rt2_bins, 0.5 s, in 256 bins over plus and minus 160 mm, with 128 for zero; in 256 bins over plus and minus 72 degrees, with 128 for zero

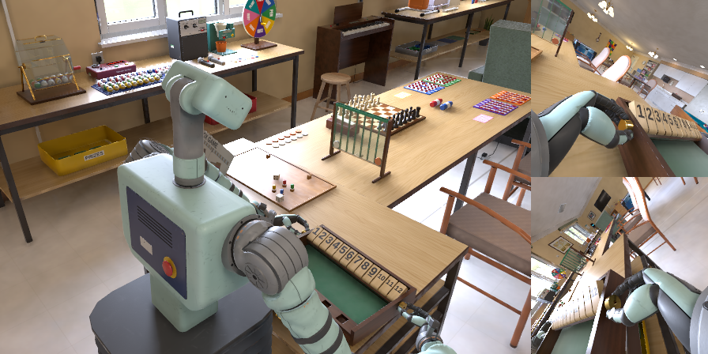R 478 -313 43, 10 99 -1, 93 -10 -34, 10, tips 10 23 104, 17 54 106, 5 38 59. L 521 108 45, -10 -97 -21, -99 10 -1, 15, tips 13 -25 104, 21 -52 105, 5 -52 105. Base. Camera -421 -702 973, 59 63 -50, 73 -68 1

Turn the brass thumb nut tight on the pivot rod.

0 128 128 128 128 128 128 202 123 110 132 127 146 133 128 128 128 128 128 128 128 128 128 254 128 128 128 128 128 128 128 128 128 128 128 128
